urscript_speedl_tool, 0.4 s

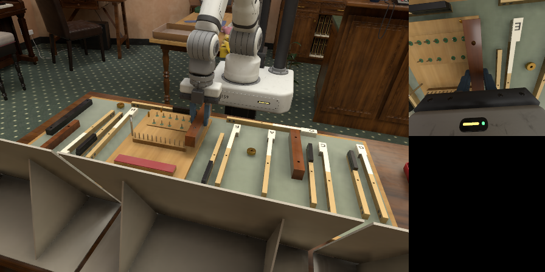R 6 442 753, 0 100 0, 97 0 -24, 28. Base. Camera 529, 2 55 83, 100 -4 0

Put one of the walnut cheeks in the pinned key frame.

speedl(in_tool([0.000, 0.000, 0.022, 0.00, 0.00, 0.00]), a=5)
rq_move(255)
set_base([0.000, 0.000, 0.000])
